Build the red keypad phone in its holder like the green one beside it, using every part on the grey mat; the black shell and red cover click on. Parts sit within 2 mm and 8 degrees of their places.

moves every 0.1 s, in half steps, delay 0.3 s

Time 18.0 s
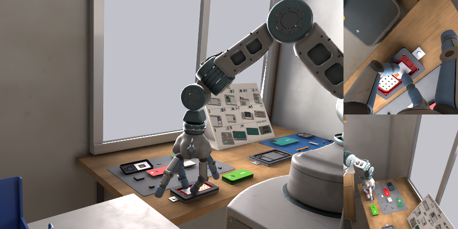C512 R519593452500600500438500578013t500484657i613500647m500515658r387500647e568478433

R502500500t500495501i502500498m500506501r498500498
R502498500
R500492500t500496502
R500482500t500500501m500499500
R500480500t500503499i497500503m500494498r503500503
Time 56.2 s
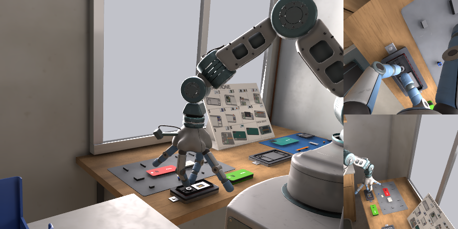C512 R518586451500600500559500581007t500487658i624500638m500513657r376500638e571475432

R498498518500502500500
R495498543500504500500
R491498576500504500500
R486500602500506500500
R483506615500506500500
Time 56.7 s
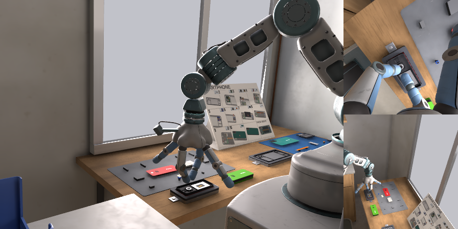C512 R518585454500600500560500580007t500487658i624500638m500513657r376500638e571475434

R487514610500506500500
R490516584502504500500e485534542
R494512551
R497506523502502500500
R499502506
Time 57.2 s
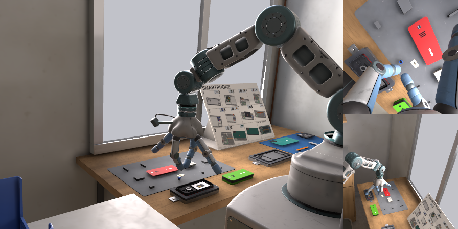C512 R514586481500600499564501577007t500487658i624500638m500513657r376500638e565483449

hold
hold
hold
R500516500
R502532500
